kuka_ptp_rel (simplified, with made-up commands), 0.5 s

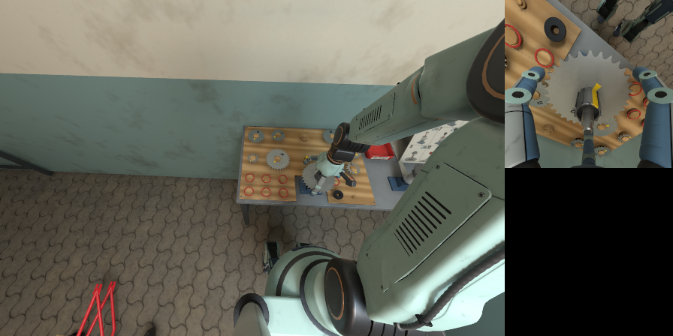R joints 7 15 134 3 23 -104, 325 -41 899, 1 0 -100, -9 100 0, 140, tips 0 -78 147, 68 39 146, -67 38 147. Torso joints 278. Base. Camera 36 212 1509, 46 2 -89, 4 -100 0

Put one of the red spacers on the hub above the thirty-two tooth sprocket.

PTP_REL {A1 -0.08, A2 -5.36, A3 -0.79, A4 -0.53, A5 6.15, A6 0.67}
GRIP(116.7)
SET_thumb({thumb_x 0.0, thumb_y 12.2, thumb_z -0.1})
SET_index({index_x -11.3, index_y -6.0, index_z -0.1})
SET_middle({middle_x 10.2, middle_y -5.2, middle_z -0.1})
